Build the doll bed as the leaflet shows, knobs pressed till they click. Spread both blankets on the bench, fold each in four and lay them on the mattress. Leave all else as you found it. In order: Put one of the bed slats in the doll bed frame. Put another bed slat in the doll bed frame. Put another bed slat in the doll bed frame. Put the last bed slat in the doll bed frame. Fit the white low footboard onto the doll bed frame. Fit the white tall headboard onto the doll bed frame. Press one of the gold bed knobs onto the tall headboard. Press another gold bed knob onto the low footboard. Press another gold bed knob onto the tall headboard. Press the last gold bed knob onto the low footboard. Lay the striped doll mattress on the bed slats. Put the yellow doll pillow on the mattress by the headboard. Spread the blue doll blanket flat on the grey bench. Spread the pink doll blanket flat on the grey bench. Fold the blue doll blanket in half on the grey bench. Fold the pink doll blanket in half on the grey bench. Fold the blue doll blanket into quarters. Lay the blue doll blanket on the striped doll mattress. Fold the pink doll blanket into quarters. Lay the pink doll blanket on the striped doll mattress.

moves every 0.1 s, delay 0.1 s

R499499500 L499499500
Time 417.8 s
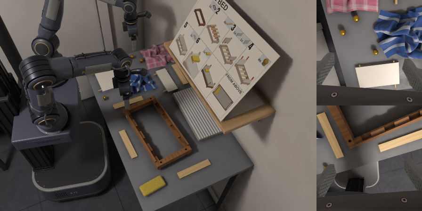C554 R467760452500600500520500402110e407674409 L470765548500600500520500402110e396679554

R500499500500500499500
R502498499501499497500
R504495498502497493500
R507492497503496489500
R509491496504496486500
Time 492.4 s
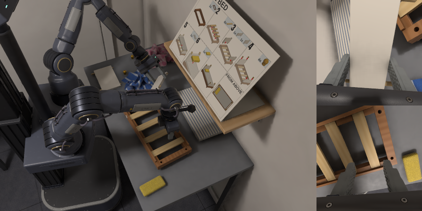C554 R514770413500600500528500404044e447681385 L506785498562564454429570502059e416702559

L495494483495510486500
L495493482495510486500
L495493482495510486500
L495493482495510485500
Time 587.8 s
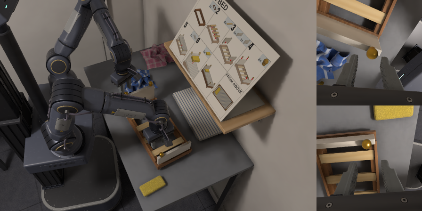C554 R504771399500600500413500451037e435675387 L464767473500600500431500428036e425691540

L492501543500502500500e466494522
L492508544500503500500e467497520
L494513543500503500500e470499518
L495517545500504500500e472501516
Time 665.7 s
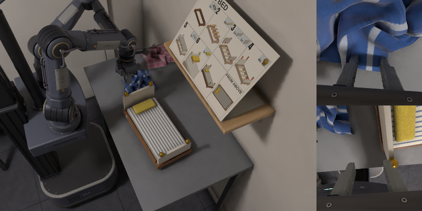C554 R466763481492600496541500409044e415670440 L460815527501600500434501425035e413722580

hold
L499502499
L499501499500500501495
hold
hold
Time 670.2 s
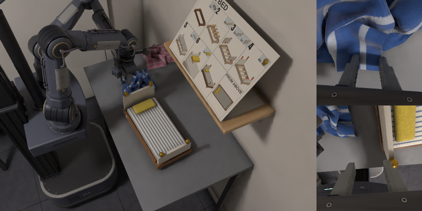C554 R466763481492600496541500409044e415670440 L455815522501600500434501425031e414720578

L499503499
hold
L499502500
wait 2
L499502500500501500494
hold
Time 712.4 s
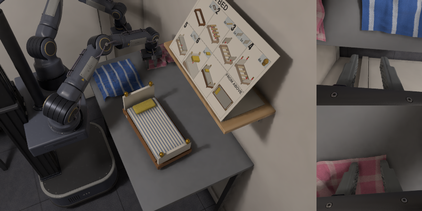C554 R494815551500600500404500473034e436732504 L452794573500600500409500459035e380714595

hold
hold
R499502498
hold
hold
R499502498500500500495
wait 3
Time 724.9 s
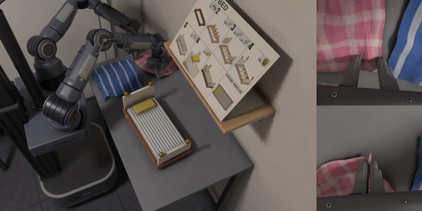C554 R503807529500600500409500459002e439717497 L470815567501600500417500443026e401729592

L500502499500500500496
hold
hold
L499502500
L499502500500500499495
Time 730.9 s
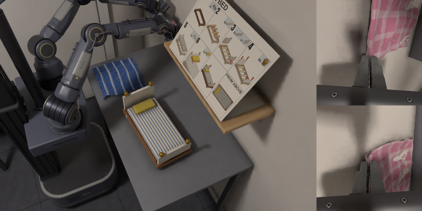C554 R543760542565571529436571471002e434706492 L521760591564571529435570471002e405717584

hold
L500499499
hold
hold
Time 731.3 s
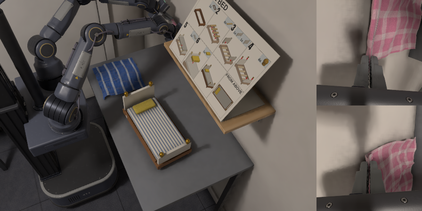C554 R543760542565571529436571471002e434706492 L521760591564571529435570471002e405717584

hold
hold
hold
hold
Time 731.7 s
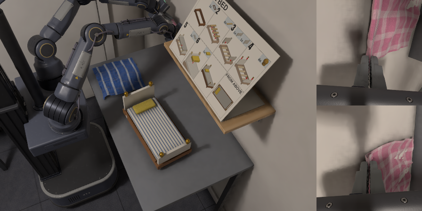C554 R543760542565571529436571471002e434706492 L521760591564571529435570471002e405717584

hold
hold
hold
hold
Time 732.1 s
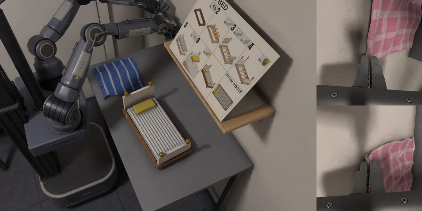C554 R543760542565571529436571471002e434706492 L521760591564571529435570471002e405717584

hold
hold
hold
hold
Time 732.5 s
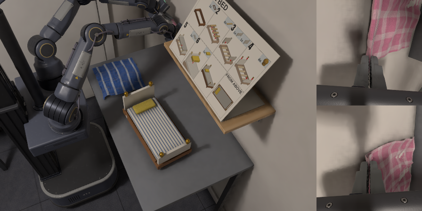C554 R543760542565571529436571471002e434706492 L521760591564571529435570471002e405717584

hold
hold
hold
hold
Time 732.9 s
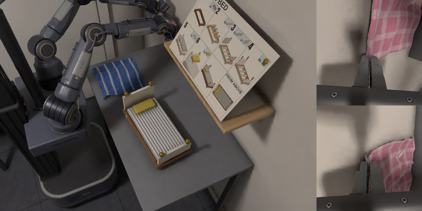C554 R543760542565571529436571471002e434706492 L521760591564571529435570471002e405717584

hold
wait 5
R499500498 L499500499
R499502498 L498502498
R498506498 L497506498
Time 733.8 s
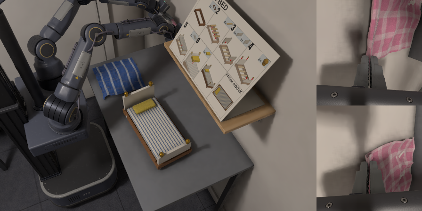C554 R543760542565571529436571471002e434706492 L521760591564571529435570471002e405717584

R496509497500500501500 L495508498
R493511495 L493511497
R490512494499500502500 L490512495499500502500
R487514493498500503500 L487514493498499504500
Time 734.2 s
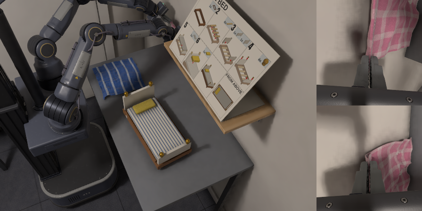C554 R541765541564571529435570470002e434705492 L519765590564571529435570471002e404718585

R485516492498500505500 L485515492498500505500
R482518491497500507500 L483517492498500506500
R480520490497500508500 L480519491497500508500
R479522490496500509500 L479521490496500509500e499506504
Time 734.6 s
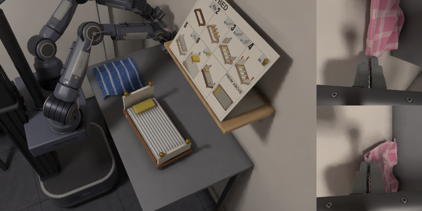C554 R533773538557578526429562467002e431704492 L511773587557578526429563468002e401717587

R478523489496500510500 L478522490495500510500e499508505
R478523489495500511500 L478523490495500511500
R478521489495500511500e500504504 L479521489496500510500
R479522489495500511500 L479522489496500510500
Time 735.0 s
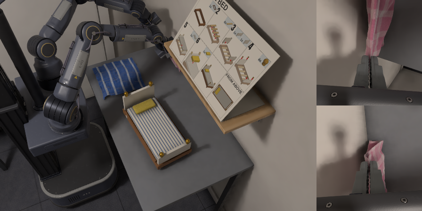C554 R526781535546586521422551464002e431704492 L504781583547586521422551465002e401719588

R479522489495500511500 L478522489495500511500
R479523489495500511500 L479523490495500512500
R480522490495500511500 L480522490495500512500
R480522491495500511500 L481521491495500511500e505512502
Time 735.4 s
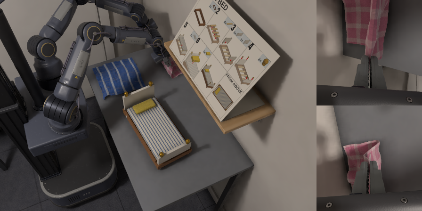C554 R516792530531594514414533461002e432706493 L495791579531594514414534461002e401722589

R480522490495501511500 L480521491495500511500e506513502
R480521490495500511500 L480521491495500511500e505513502
R480521490495500512500 L480520490496500511500e506512501
R481521491496500511500 L481521491496500511500
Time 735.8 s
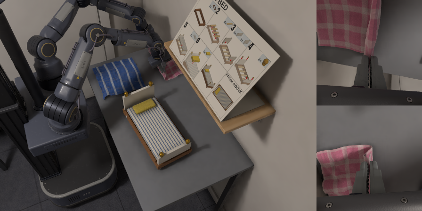C554 R508801526515599506410516459002e434709494 L487800575516598507410518459002e403726590

R483519491496500509500 L482519492496500510500
R485515492497500507500 L484516492496500508500
R486513493498500506500 L486513493497500506500
R489511494498500504500 L488511494498500504500
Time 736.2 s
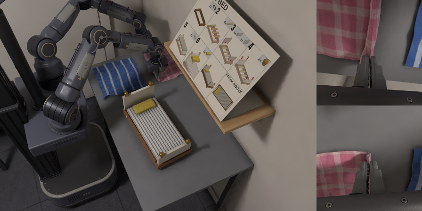C554 R502808524504600502409505459002e436712495 L480808572505600502409505459002e404730591

R490510494499500503500 L489510495499500503500
R490509495499500502500 L490509495500500503500
R491508495499500502500 L491509495500500502500
R494507497 L493507496499500502500
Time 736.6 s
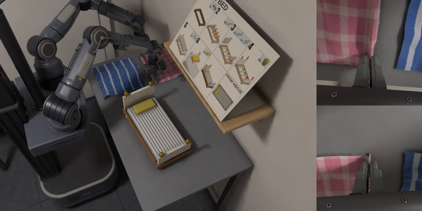C554 R498812522501600500409501459002e436712496 L477812571501600501409501459002e404731591

R496507497 L495506498
R497506498 L497505498
R498505498 L498505498
L499503499
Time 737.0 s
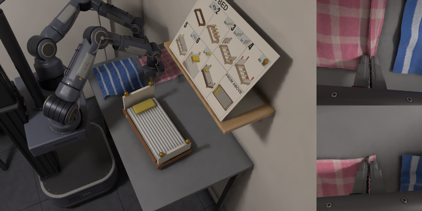C554 R497815521500600500409500459002e436713496 L475814570500600500409500459002e403732591

R500502498 L499502499
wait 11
R499501498500500500507 L499501499500500500510
R498501498500500500512 L498501499500500500512
hold
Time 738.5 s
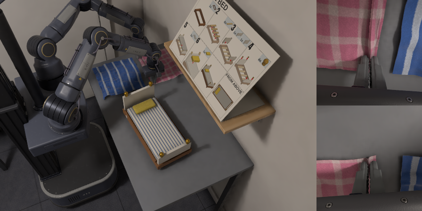C554 R497815521500600500409500458003e436713496 L475815570500600500409500459002e403732592

R497501498500500500510 L497501498500500500517
R497501498
R496501497500500500505 L497501498500500500506
hold
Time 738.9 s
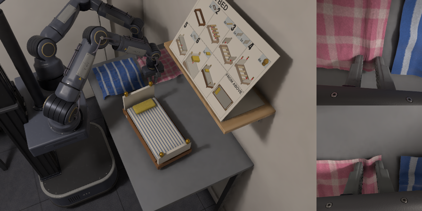C554 R496815521500600500409500458024e435713496 L474815570501600500409500459024e403732592

R496501498500500500506 L497501498500500500505
R496501498
R496501498500500501505 L497501498500500500506
R496502498
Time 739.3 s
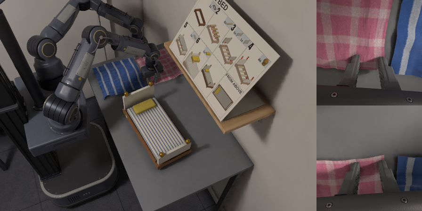C554 R495815520501600500409500458034e435712496 L474815569501600500409500459035e402731592

L497501498
R497501498500500500500
hold
hold
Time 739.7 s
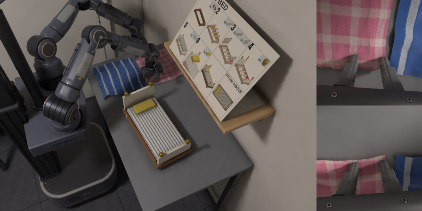C554 R495815520500600500409500459034e435712496 L473815569501600500409500459035e402731592

hold
R498500499 L499499499
R498497499 L499497499e502503500
R498493499 L499493499e501501500
R499488499 L499489499e499498500
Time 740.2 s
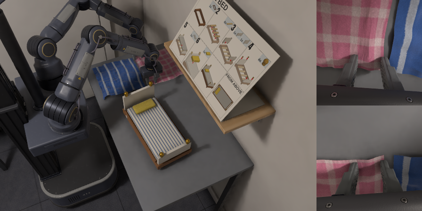C554 R494814520500600500409500459035e434711496 L473814569500600500409500459035e402731592

R496486497 L497487498501500500500
R493487495 L494488497
R487488493 L490488495
R483489492 L486489494
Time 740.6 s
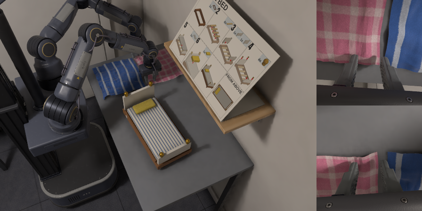C554 R492810519500600500409500459035e432708495 L472810569500600500409500459035e401729592

R480490490 L483489492
R479490489 L482489491500500500497
R479490489e482487497 L482489490
R480490490e483488497 L483490491
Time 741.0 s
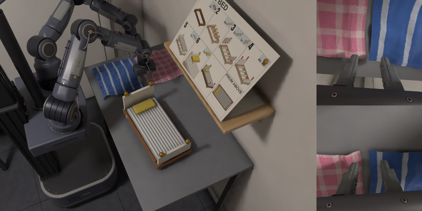C554 R483805515500600500409500459035e424700492 L464805565500600500409501459034e395722593

R485493493 L487492494
R490496495 L491495496
R496498497
R498498498 L498499498
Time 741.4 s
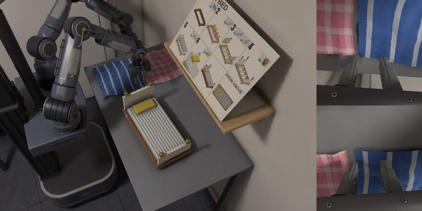C554 R479803513500600500409500459035e420697491 L460803564500600500409501459032e392720593

hold
hold
R500502500 L499502499
R500506500500501500500 L499505499500501500500e501507503
R499511500500502500500 L498511499500502500500
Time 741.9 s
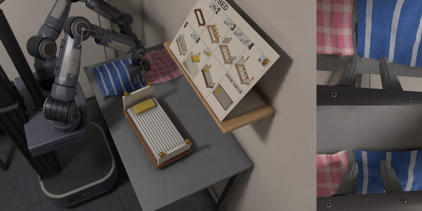C554 R479804513500600500409500459035e421697491 L460804563500600500409500459032e392721594

R499515501500503500500 L498514499500503500500
R499517501500503500500 L498517498500503500500
R499517501500503500500 L498516498500502500500
R499515500 L498514499500502500500
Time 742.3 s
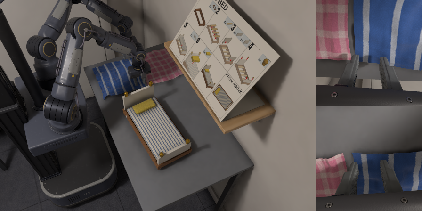C554 R479810514500600500407500462035e422701494 L459810563500600500407500462032e393724595

R499512500 L499511499
R500509499 L499509499
R499506499 L499506499
R499504499 L500504499
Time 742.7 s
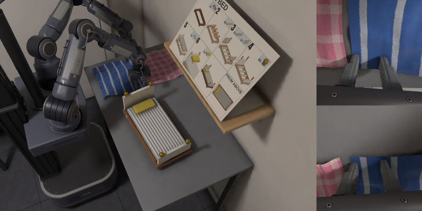C554 R479815514500600500407500463035e424703495 L459815563500600500407500464032e394726595

R499502499500500500497
L500502499
hold
hold
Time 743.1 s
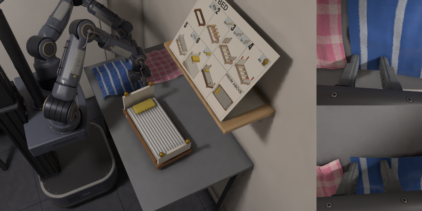C554 R479815514500600500407500463035e424704495 L459815563500600500407500464032e394726595

hold
hold
R499503499500500500495 L500502499500500500494
hold
hold
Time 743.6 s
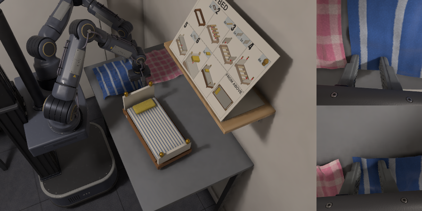C554 R479815514500600500407500463027e424704495 L459815563500600500407500464032e394726595

hold
hold
hold
R499502499500500500495 L499502499500500500496
hold
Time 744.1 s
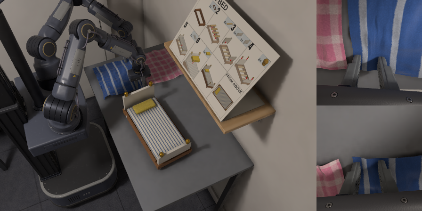C554 R479815514500600500407500463027e424704495 L459815563500600500407500464027e394726595

hold
hold
R499503499500500500495 L499502499500500500494
hold
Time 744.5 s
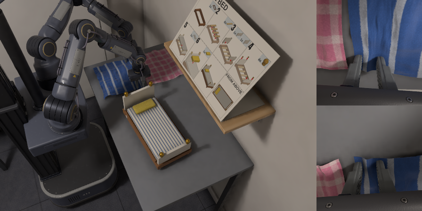C554 R479815514500600500407500463018e423704495 L459815563500600500407500464018e394726595

hold
hold
R499502499500500501495 L499502499500500500496
hold
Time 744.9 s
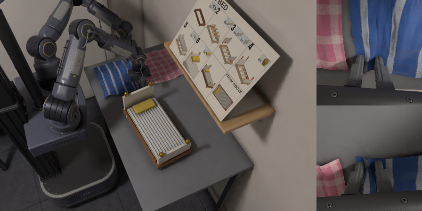C554 R479815514501600500407500463013e423704495 L459815563501600500407501464014e394726595

hold
hold
R499503498500500500497 L499502499500500501496
R499503498500500500505
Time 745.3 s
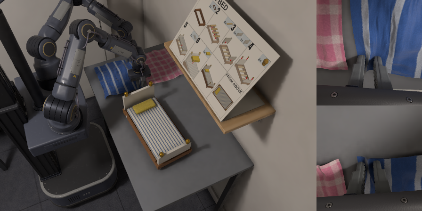C554 R479815514500600500407500463010e424704495 L459815563501600500407501464010e394726595

hold
hold
R499503498500500500490 L499502499500500500495
L499502499500500500495
